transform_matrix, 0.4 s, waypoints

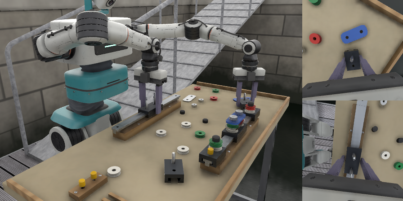R 337 0 52, 0 0 -100, 100 0 0, 64. L 615 362 17, 0 0 -100, 84 55 0, 52. Base. Camera 930 -832 463, -54 77 -34, 82 58 -1
right matrix: 0.005 1.000 0.002 0.337 1.000 -0.005 0.003 0.000 0.003 0.002 -1.000 0.052; gripper: 0.064
left matrix: -0.549 0.836 -0.001 0.615 0.836 0.549 -0.002 0.362 -0.001 -0.003 -1.000 0.017; gripper: 0.052
base: 0.000 0.000 0.000

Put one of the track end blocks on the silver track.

right matrix: 0.006 1.000 0.004 0.340 1.000 -0.006 0.000 -0.002 0.000 0.004 -1.000 0.085
left matrix: -0.472 0.882 -0.003 0.608 0.882 0.472 -0.002 0.359 0.000 -0.004 -1.000 0.039; gripper: 0.042
base: 0.000 0.000 -0.001
